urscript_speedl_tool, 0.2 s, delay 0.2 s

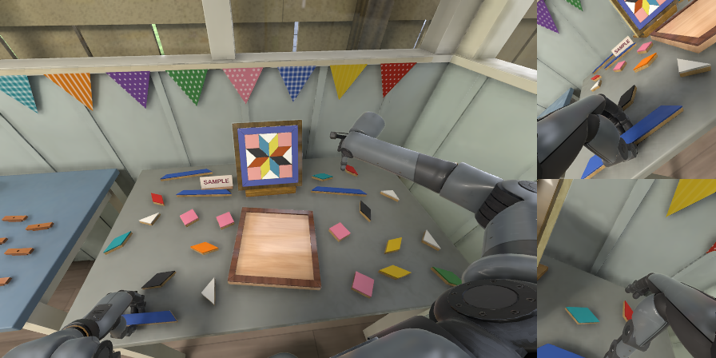R 292 494 634, -1 100 1, 23 -1 97, 96, tips 17 -13 122, 29 106 123, 6 107 125, -13 40 67. L -336 606 126, 0 100 0, 7 0 -100, 22, tips 16 -27 124, 25 -65 124, 6 -65 124, -13 -40 67. Base. Camera 625, 0 69 72, 100 0 0

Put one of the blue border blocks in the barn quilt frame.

speedl(in_tool([0.000, 0.000, 0.000, 0.00, 0.00, 0.00]), a=5) # right
rq_move(0) # right
set_thumb([0.000, 0.000, 0.000]) # right
set_index([0.000, 0.000, 0.000]) # right
set_middle([0.000, 0.000, 0.000]) # right
set_ring([0.000, 0.000, 0.000]) # right
speedl(in_tool([0.002, -0.005, -0.026, 0.00, 0.00, 0.00]), a=5) # left
rq_move(238) # left
set_thumb([0.002, -0.021, -0.002]) # left
set_index([0.000, 0.006, 0.000]) # left
set_middle([0.000, -0.009, -0.002]) # left
set_ring([0.000, 0.000, -0.012]) # left
set_base([0.000, 0.000, 0.00])
